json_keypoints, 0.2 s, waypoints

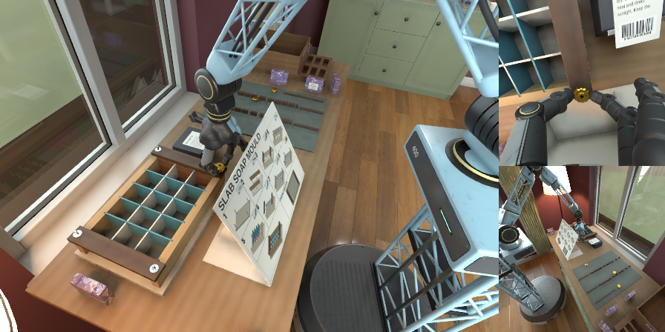R 674 -78 119, 1 0 -100, -48 -88 0, 27, tips 0 -26 176, 30 99 175, 0 24 178, -30 99 175. Base. Camera 549 500 726, 4 -70 -72, -99 -12 6
{"arm": {"points": [673.2, -78.0, 238.5, 685.3, -57.8, 118.6, 662.7, -98.9, 118.5], "thumb": [0.0, -26.2, 176.1], "index": [30.3, 99.5, 174.8], "middle": [0.0, 24.0, 177.7], "ring": [-30.3, 99.0, 175.2]}, "base": [0.0, 0.0, 0.000]}

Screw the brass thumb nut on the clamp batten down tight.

{"arm": {"points": [673.7, -79.7, 238.4, 676.2, -55.6, 118.4, 673.0, -103.5, 118.4], "thumb": [0.0, -27.2, 176.1], "index": [30.3, 99.2, 175.0], "middle": [0.0, 25.0, 177.7], "ring": [-30.3, 98.9, 175.4]}}
